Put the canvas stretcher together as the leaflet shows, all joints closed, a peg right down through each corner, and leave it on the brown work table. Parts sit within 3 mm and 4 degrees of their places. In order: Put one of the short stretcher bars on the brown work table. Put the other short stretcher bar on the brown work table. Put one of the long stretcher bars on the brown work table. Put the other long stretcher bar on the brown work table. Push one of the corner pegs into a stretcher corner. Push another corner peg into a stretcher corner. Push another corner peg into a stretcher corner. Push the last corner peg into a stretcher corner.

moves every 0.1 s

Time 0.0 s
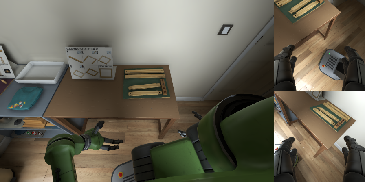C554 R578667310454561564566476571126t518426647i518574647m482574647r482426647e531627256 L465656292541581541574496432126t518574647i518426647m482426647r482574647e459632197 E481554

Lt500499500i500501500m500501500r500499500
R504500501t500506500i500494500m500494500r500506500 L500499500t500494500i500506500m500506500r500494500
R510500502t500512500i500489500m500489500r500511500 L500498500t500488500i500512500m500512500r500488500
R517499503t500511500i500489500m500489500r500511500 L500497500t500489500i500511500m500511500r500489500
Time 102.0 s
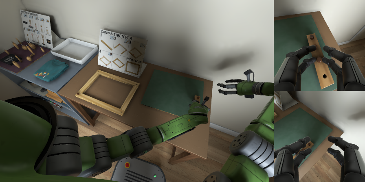C554 R630634355473571565592500538046t518469647i518531646m482531646r482469646e590599263 L603669341549565558576501435018t518517646i518483645m482483646r482516645e501623276 E518554

hold
Lm500507501r500491500
Lm500515494r500485494
Lm500516494r500485494
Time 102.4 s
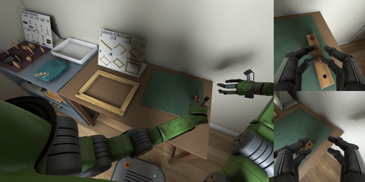C554 R630634355473571565592500538046t518469647i518531646m482531646r482469646e590599263 L603669341549565558576501435022t518519647i518481647m482485647r482513646e501623276 E518554

Lm500516493r500485493
Lm500515493r500485493
hold
Lm500515493
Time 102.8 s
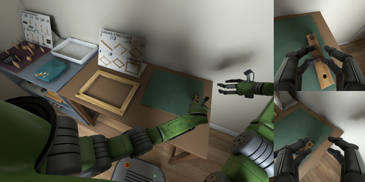C554 R630634355473571565592500538046t518469647i518531646m482531646r482469646e590599263 L603669341549565558576501435022t518519647i518481647m482487645r482513645e501623275 E518554

hold
hold
hold
L498494500
L498488500
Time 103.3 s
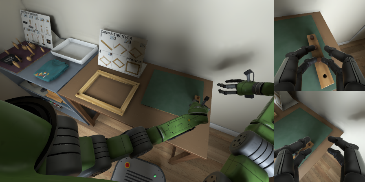C554 R630634355473571565592500538046t518469647i518531646m482531646r482469646e590599263 L603668341549565558576500435022t518519647i518481647m482487645r482513645e501623275 E518554

L499480500
L497475500
L486477506500498500500
L473483512500497500500
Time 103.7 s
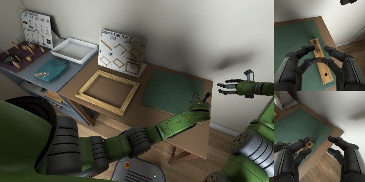C554 R630634355473571565592500538046t518469647i518531646m482531646r482469646e590599263 L600659343548565558577500436022t518519647i518481647m482487645r482513645e499622275 E518554

L461490519500495500500
L453495523500494500500
L449499525500494500500
L449500525500494500500
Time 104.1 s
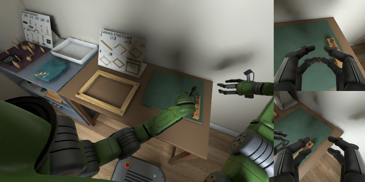C554 R630634355473571565592500538046t518469647i518531646m482531646r482469646e590599263 L581658352544565561581500442022t518519647i518481647m482487645r482513645e489625275 E518554

L450500525500494500500
L450499525500494500500
L450500524500494500500
L449500524500493500500
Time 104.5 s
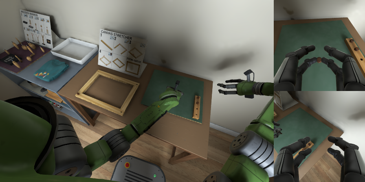C554 R631634355473571565592500538046t518469647i518531646m482531646r482469646e590599263 L561658363539566564586499448022t518519647i518481647m482487645r482513645e478628274 E518554

L449499525501493500500
L450499525501494501500
L450500524500494501500
L450499524500494500500
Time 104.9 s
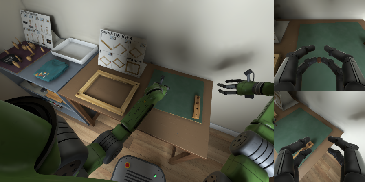C554 R631634355473571565592500538046t518469647i518531646m482531646r482469646e591599263 L541658373534566567590500456022t518519647i518481647m482487645r482513645e471629273 E518554

L450499524500494500500
L449500525501494500500
L449499525501493500500
L449500524500493500500
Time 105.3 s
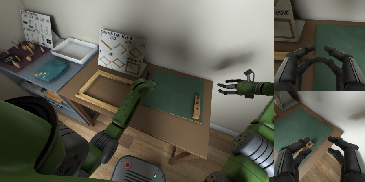C554 R631634355473571565592500538046t518469647i518531646m482531646r482469646e591599263 L520658383528565570593499463022t518519647i518481647m482487645r482513645e466630272 E518554

L450499524500494500500
L450499525500494501500
L450499525500494501500
L450500524500493500500
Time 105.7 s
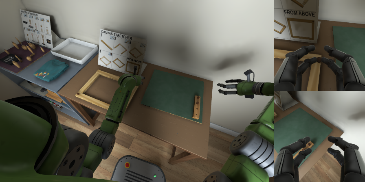C554 R631634355473571565592500538046t518469647i518531646m482531646r482469646e591599263 L500658394522566572596500471022t518519647i518481647m482487645r482513645e463629275 E518554

L449499524501493500500
L449499524501494500500
L450499524500494500500
L450500524500494501500
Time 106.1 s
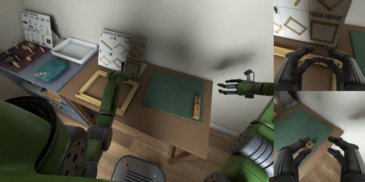C554 R631634355473571565592500538046t518469647i518531646m482531646r482469646e591599263 L480658404516566574598499479022t518519647i518481647m482487645r482513645e460628281 E518554

L450499524500494501500
L450499524500494500500
L450499524500493500500
L450499524501493500500
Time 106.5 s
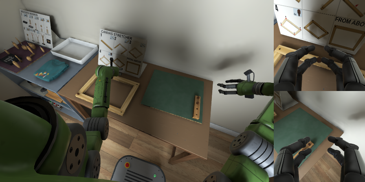C554 R631634355473571565592500538046t518469647i518531646m482531646r482469646e591599263 L459658415510566575599499487022t518519647i518481647m482487645r482513645e456626290 E518554

L450499524501494501500
L450499524500494501500
L450499524500494500500
L450499524500494500500
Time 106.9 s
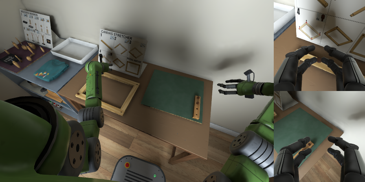C554 R631634355473571565592500538046t518469647i518531646m482531646r482469646e591599262 L439658425504566575600499495022t518519647i518481647m482487645r482513645e450622300 E518554

L451499523500494500500
L453500523501494501500
L462507518501495501500
L472513513500496500500
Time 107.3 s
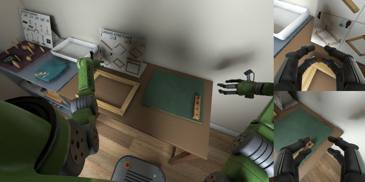C554 R631634355473571565592500538046t518469647i518531646m482531646r482469646e591599262 L421660434499565576600500502022t518519647i518481647m482487645r482513645e443616311 E518554

L485518506500497500500
L494518502
L500513499
L501504499
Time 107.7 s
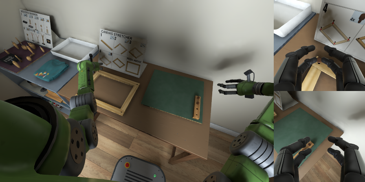C554 R631634355473571565592500538046t518469647i518531646m482531646r482469646e591599262 L418666435497566575600500504022t518519647i518481647m482487645r482513645e441615314 E518554

hold
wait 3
L501499499
hold
hold
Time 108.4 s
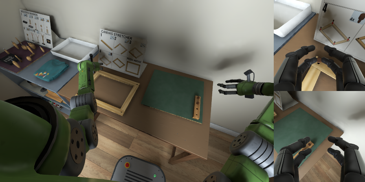C554 R631634355473571565592500538046t518469647i518531646m482531646r482469646e591599262 L419666435497565576600500504022t518519647i518481647m482487645r482513645e441615314 E518554

hold
L500499498
L499500496
L499501495
L499501496
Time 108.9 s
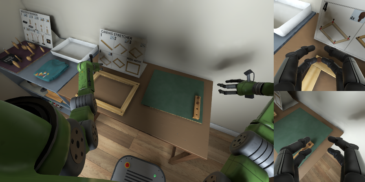C554 R631634355473571565592500538046t518469647i518531646m482531646r482469646e591599262 L418667434497565576600500504022t518519647i518481647m482487645r482513645e441616313 E518554

L500501498
L500501499
L500502499
L500501499
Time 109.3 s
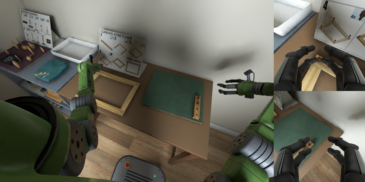C554 R631634355473571565592500538046t518469647i518531646m482531646r482469646e591599262 L418668434497565576600500504022t518519647i518481647m482487645r482513645e441616313 E518554

L500501499
L500501499
L500502499
L501502499
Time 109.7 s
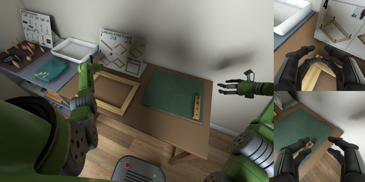C554 R631634355473571565592500538046t518469647i518531646m482531646r482469646e591599262 L418669434497565576600500504022t518519647i518481647m482487645r482513645e441616313 E518554

L501502500
L501502500
L500503499
L500503499
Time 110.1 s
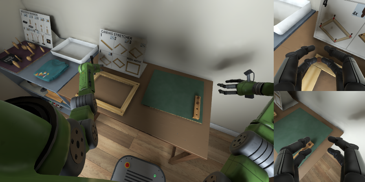C554 R631634355473571565592500538046t518469647i518531646m482531646r482469646e591599262 L418670434497566575600500504022t518519647i518481647m482487645r482513645e441616313 E518554

L500503499
L500503499
L500503499
hold
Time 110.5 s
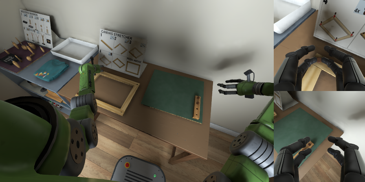C554 R631634355473571565592500538046t518469647i518531646m482531646r482469646e591599262 L418672434497565576600500504022t518519647i518481647m482487645r482513645e441616314 E518554

hold
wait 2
Lm500509496r500491496
Lm500502500r500498500
Lt500501500i500499500m500499500r500501500
